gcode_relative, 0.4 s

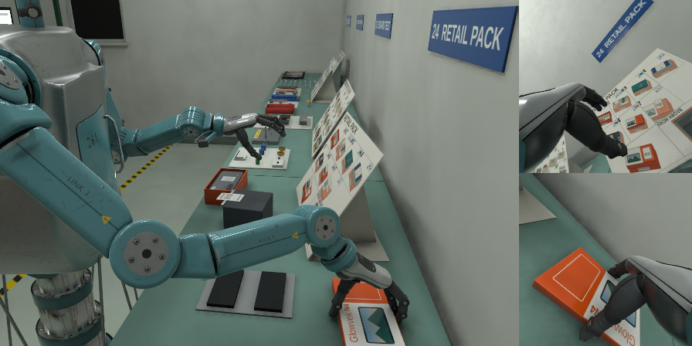R 630 -237 16, 1 0 -100, 98 -18 1, 96, tips 15 -13 122, 21 107 124, 4 103 125. L 519 240 207, 71 -8 -70, -69 7 -72, 80, tips 15 0 125, 21 -94 125, 4 -94 125. Base. Camera 355 -806 537, 12 92 -37, 99 -13 -1

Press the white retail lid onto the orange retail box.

T1 G91 G1 X-3.5 Y3.6 Z42.9 A-0.1 B-0.2 C2.0 S89.4
T1 M100 (thumb) -0.1 -3.3 -0.7
T1 M100 (index) 0.0 2.3 -0.9
T1 M100 (middle) 0.0 1.4 -0.2
T2 G91 G1 X0.0 Y0.0 Z0.0 A0.0 B0.0 C0.0 S80.0
